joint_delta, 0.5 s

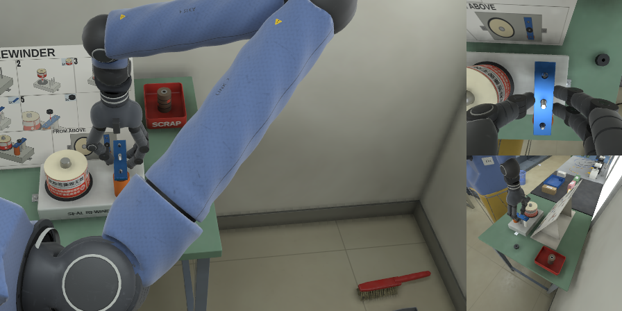R joints 128 32 -121 132 -63 17 -99, 560 -128 123, 0 -1 -100, 25 -97 1, 24, tips 0 -25 176, 15 22 178, -15 22 178. Torso joints 565. Camera -440 -446 1203, 70 4 -71, 12 -99 7

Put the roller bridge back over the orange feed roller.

R499500500500501499500517t500490500i500512500m500511500
